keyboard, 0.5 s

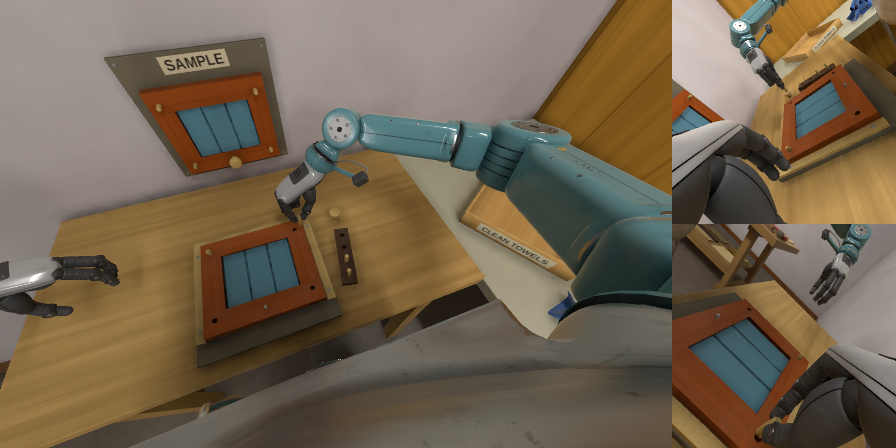R -87 446 330, -6 100 -4, -92 -7 -38, 0, tips 15 35 124, 16 54 126, 6 44 65. L -433 414 139, 11 99 9, -76 14 -64, 66, tips 15 -6 125, 21 -87 125, 4 -87 125. Base. Camera 1403, 0 82 57, 100 0 0

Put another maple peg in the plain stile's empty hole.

R> a16 f16 w5 e2 L> x1
